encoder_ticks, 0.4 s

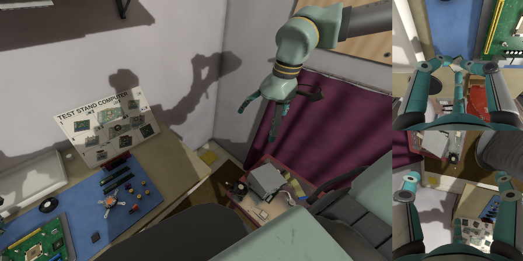R joints -7 125 6 123 -84 82 98, 340 -395 1146, 0 0 -100, 0 100 0, 142, tips 0 -82 147, 71 41 147, -71 41 147. L joints 79 61 -105 69 -108 77 -147, 495 522 863, 0 0 -100, -68 -73 0, 24, tips 0 14 144, 20 -8 147, -22 -10 147. Torso joints 429. Base. Camera 98 -34 1471, 63 -30 -71, -43 -90 0
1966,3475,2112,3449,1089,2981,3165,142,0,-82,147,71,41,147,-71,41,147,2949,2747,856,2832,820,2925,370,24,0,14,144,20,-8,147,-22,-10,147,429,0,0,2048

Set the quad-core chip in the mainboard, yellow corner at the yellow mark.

1966,3475,2112,3449,1089,2981,3165,142,0,-82,147,71,41,147,-71,41,147,2988,2810,881,2988,743,2996,847,9,0,7,141,2,-1,138,-3,-2,138,429,0,0,2048
